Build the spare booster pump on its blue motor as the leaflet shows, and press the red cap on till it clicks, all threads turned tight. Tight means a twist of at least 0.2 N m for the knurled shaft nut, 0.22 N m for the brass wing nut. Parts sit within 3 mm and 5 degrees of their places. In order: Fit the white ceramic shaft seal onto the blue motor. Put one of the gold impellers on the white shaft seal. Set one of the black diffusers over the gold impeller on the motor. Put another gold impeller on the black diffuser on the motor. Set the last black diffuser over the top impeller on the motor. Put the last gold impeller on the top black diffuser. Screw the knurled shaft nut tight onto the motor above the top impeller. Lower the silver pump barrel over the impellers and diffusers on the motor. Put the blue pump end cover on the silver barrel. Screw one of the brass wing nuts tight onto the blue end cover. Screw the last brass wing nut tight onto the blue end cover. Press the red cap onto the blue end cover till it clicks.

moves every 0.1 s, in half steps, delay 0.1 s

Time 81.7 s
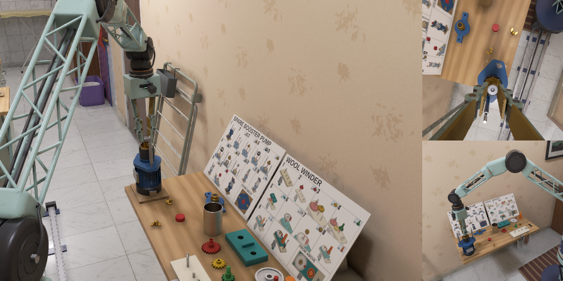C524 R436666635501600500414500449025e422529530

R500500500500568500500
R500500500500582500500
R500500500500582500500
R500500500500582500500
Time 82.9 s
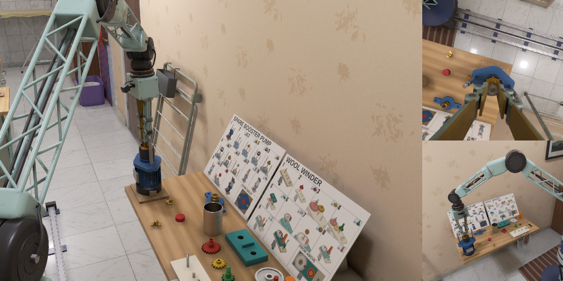C524 R436667635501600500462500593025e422529530

R497500501502582501500
R497500501502582501500
R497500501502582501500
R497500501499582502500
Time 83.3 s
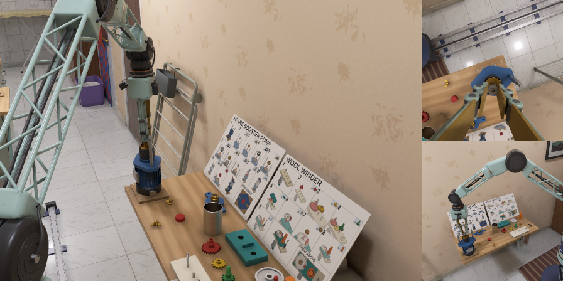C524 R436667635501600500523500597025e422529530

R497500501500582500500
R499500502502582501500
R499502502502580501500
R499500502502582501500
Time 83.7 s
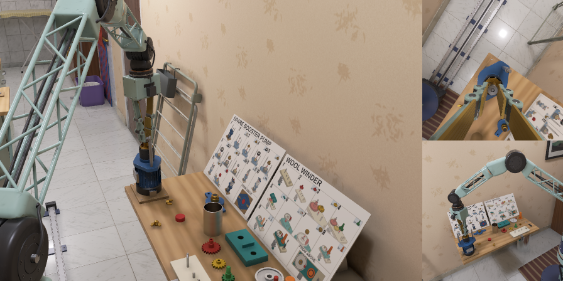C524 R436667635500600500580500560024e422529530

R499500502500582500500
R499500502500582500510
R499502502500562500500
R499502502502528501500
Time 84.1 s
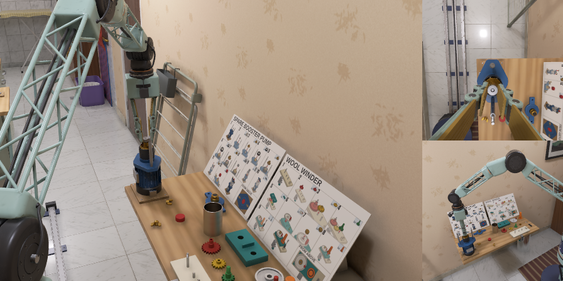C524 R436667635500600499599500512027e422530530

R500500500
hold
R500500500500476500500
R500502500500444500500
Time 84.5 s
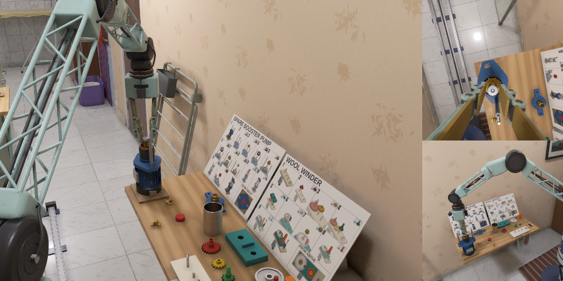C524 R436667635500600500600500507035e422529530

R500500500500424500500
R500498500500418500500
R500500500500418500500
R500500500500418500500
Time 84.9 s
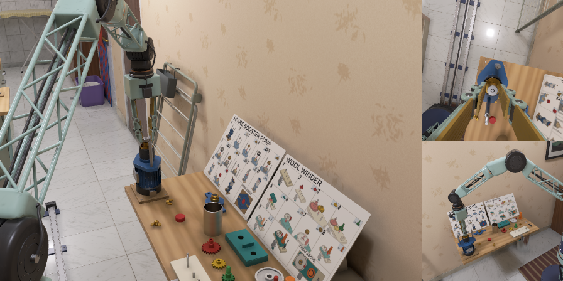C524 R436667635500600500576500565035e422529530

R500500500500418500500
R500500500500418500500
R500500500498418499500
R500500500498418499500
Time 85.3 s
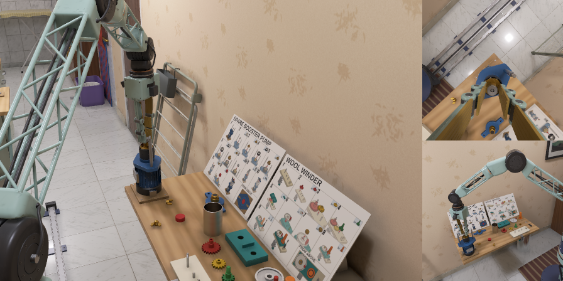C524 R436667635500600500531500595035e422529530

R500500500500418500500
R500500500500418500500
R500500500500418500500
R500502500500418500500
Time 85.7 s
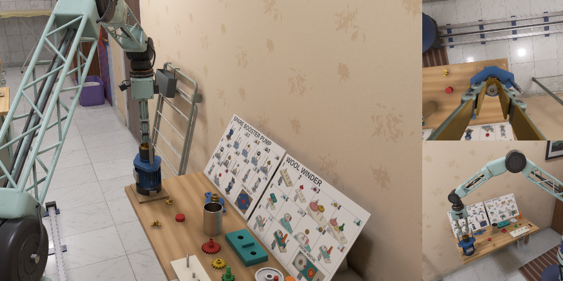C524 R436667635500600500463500593035e422529530

R501500498500418500500
R500498500500418500500
R500500500500418500500
R500502500500418500500
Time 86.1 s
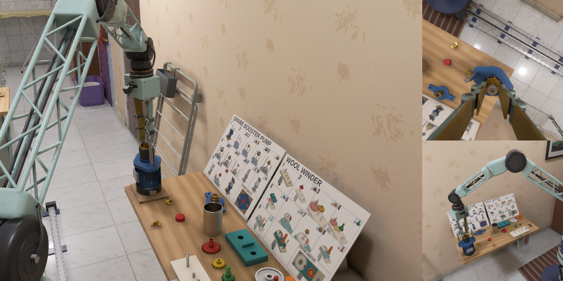C524 R436667635500600500420500560035e422529530

R500500500500418500500
R500498500500418500500
R500500500498420499500
R500500500498420499500
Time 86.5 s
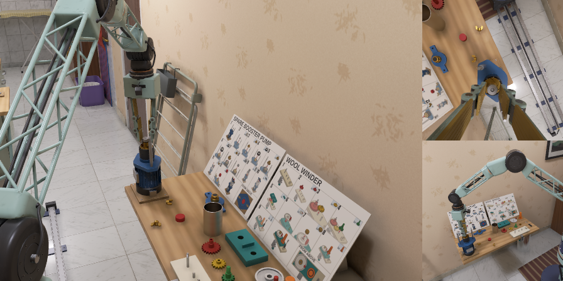C524 R436667635500600500400500502035e422529530

R499502502500418500500
R500500500500418500500
R500500500500418500500
R500500500500418500500
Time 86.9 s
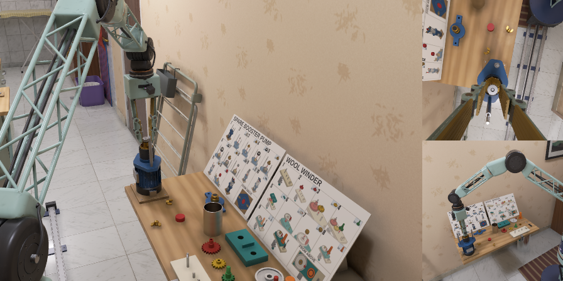C524 R436667635500600500422500438035e422529530

R500500500500418500500
R500500500500418500500
R500500500500418500500
R500500500500418500500
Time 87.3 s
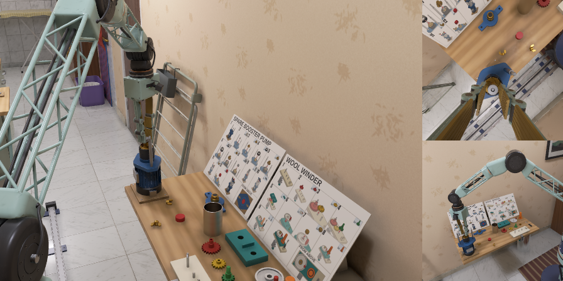C524 R436667635500600500473500404035e422529530

R500500500500418500500
R500500500500418500500
R500500500500418500500
R500500500500418500500
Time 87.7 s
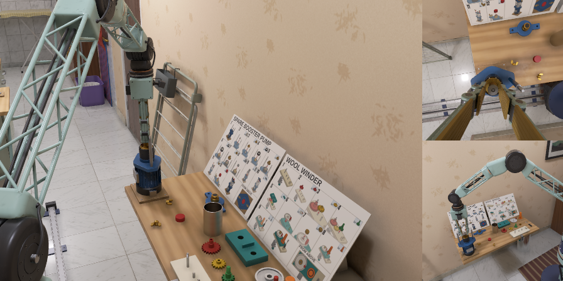C524 R436667635500600500526500403035e422529530

R501500498500418500500
R501500498500418500500
R500500500500420500500
R499500502500422500500
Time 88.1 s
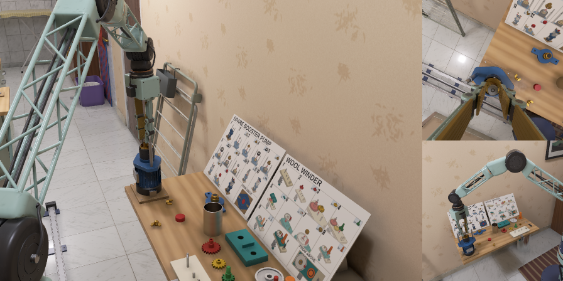C524 R436667635500600500577500437035e422529530

R500500500500446500500
R500500500500478500500
hold
R500500500500500500482
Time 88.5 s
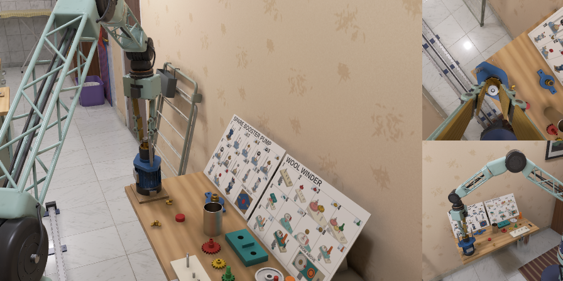C524 R436667635500600500593500464035e422529530

hold
hold
hold
hold
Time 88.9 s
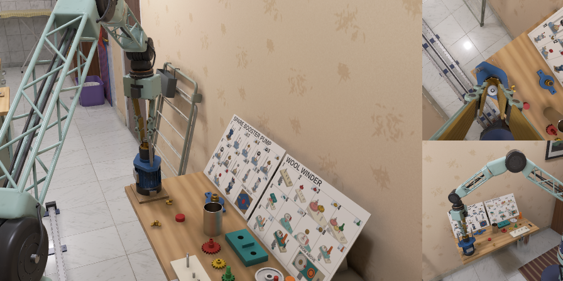C524 R436667635500600500594500465024e422529530

hold
R500500500500536500500
R499500502500570500500
R499500502500582500500
R499500502500582500500
